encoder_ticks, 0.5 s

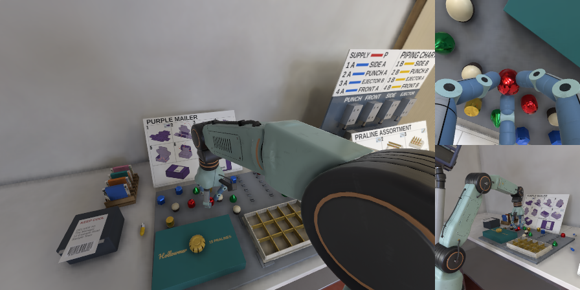R joints -29 16 81 -7 72 -78, 462 236 926, 0 0 -100, -32 95 0, 21, tips 0 -18 146, 17 10 146, -16 9 146. Torso joints 96. Base. Camera 88 211 1367, 86 0 -51, 0 -100 0
1719,2233,2974,1974,2862,1155,21,0,-18,146,17,10,146,-16,9,146,96,0,0,2048

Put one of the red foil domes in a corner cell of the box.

1834,2089,3148,1998,2825,922,7,0,-13,144,11,6,143,-10,6,143,96,0,0,2048
